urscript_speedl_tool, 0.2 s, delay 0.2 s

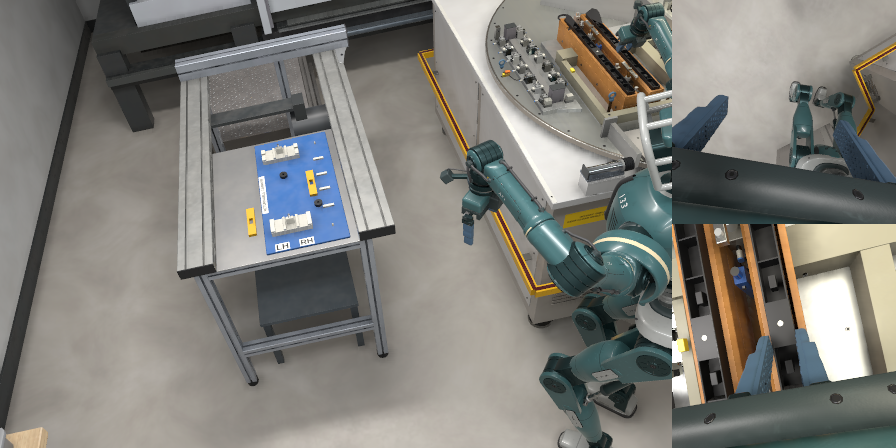R 843 1303 1917, -8 88 48, 99 0 16, 25. L 196 1113 988, 0 100 0, 60 0 80, 110. Base. Camera 1560, -10 73 68, 99 14 0

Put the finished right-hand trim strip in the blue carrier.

speedl(in_tool([0.040, 0.001, -0.110, 0.00, 0.00, 0.00]), a=5) # right
rq_move(220) # right
speedl(in_tool([0.000, 0.000, 0.000, 0.00, 0.00, 0.00]), a=5) # left
rq_move(0) # left
set_base([0.000, 0.000, 0.00])
